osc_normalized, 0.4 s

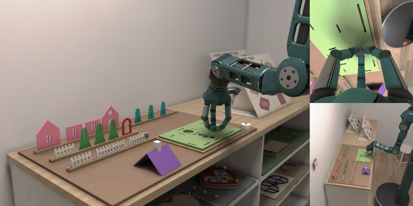R 453 -75 860, 9 -3 -100, -81 58 -9, 11, tips 0 -16 152, 12 7 152, -10 6 151. Base. Camera -281 689 1193, 80 -55 -23, -57 -82 -1

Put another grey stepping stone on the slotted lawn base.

[-0.042, 0.064, -0.026, -0.023, -0.045, 0.074, 1.00, 0.000, 0.000, 0.000, 0.007, -0.006, 0.000, -0.007, 0.002, 0.005, 0.000, 0.000, 0.000]
